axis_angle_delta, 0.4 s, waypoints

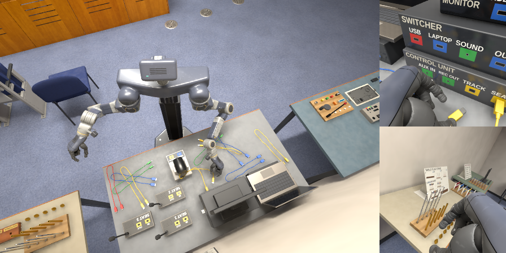R 411 -470 429, 47 -3 -88, 61 -72 34, 16, tips 15 25 125, 15 69 126, 7 44 74, -10 40 66, -21 39 59. L 459 317 77, 54 -27 -80, -45 -89 0, 16, tips 15 -25 125, 16 -69 125, 7 -43 74, -10 -40 66, -21 -39 59. Base. Camera 734 128 1477, -43 1 -90, 4 100 0

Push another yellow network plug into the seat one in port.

right position: 0.0 0.0 0.0; rotation: 0.80 -0.24 -0.55 0.2; gripper: 1.6; thumb: 0.0 0.0 0.0; index: 0.0 0.0 0.0; middle: 0.0 0.0 -0.1; ring: 0.0 0.0 0.0; little: 0.0 0.0 0.0
left position: -1.2 -0.3 -1.9; rotation: -0.02 -0.05 1.00 16.4; gripper: 1.5; thumb: 0.1 0.1 0.0; index: 0.0 0.0 0.0; middle: 0.0 0.0 0.0; ring: 0.0 0.0 0.0; little: 0.0 -0.1 -0.1
base: 0.0 0.0 0.0
